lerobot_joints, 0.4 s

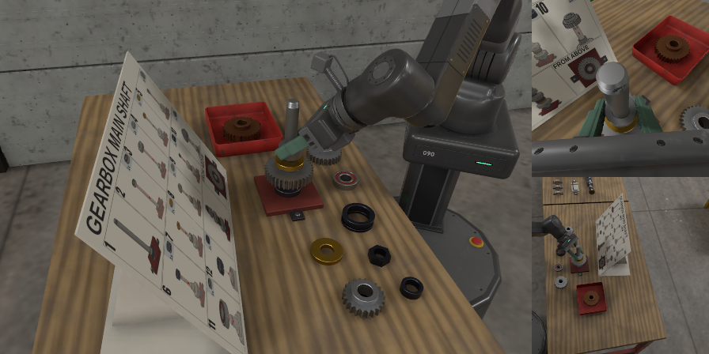R joints 18 42 92 -58 56 -60, 515 -348 114, -12 -70 -70, -99 16 0, 41. Torso joints 380. Base. Camera 1137 -200 537, -75 -23 -61, -31 95 2
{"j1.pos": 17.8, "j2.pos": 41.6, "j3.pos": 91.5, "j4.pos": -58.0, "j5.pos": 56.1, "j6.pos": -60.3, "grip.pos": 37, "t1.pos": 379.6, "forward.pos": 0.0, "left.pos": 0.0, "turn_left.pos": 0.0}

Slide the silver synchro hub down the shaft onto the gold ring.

{"j1.pos": 18.0, "j2.pos": 42.5, "j3.pos": 91.9, "j4.pos": -58.3, "j5.pos": 55.0, "j6.pos": -59.4, "grip.pos": 69, "t1.pos": 379.6, "forward.pos": 0.0, "left.pos": 0.0, "turn_left.pos": 0.0}
